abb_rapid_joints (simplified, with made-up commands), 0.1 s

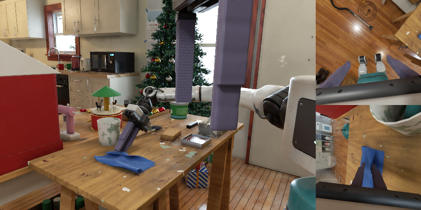R joints -28 87 24 68 -47 71 -167, 459 -559 32, 50 50 -71, -50 -50 -71, 24. L joints 148 5 -111 72 -31 98 -119, 372 -4 318, 0 0 -100, 0 -100 0, 128. Torso joints 212. Camera 475 271 375, -18 -96 -20, -98 18 2
T_ROB_R: MoveAbsJ [-28.0,87.0,23.8,68.2,-47.1,70.9,-167.4], v10, fine, tool0;
T_ROB_R: g_MoveTo 23.6;
T_ROB_L: MoveAbsJ [148.5,4.7,-111.0,72.3,-31.2,98.1,-119.5], v10, fine, tool0;
T_ROB_L: g_MoveTo 128.0;
Set_torso [212.1];

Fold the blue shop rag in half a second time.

T_ROB_R: MoveAbsJ [-26.6,85.0,27.4,67.7,-51.1,74.6,-165.8], v150, fine, tool0;
T_ROB_L: MoveAbsJ [148.5,4.7,-111.0,72.4,-31.2,98.1,-119.4], v10, fine, tool0;
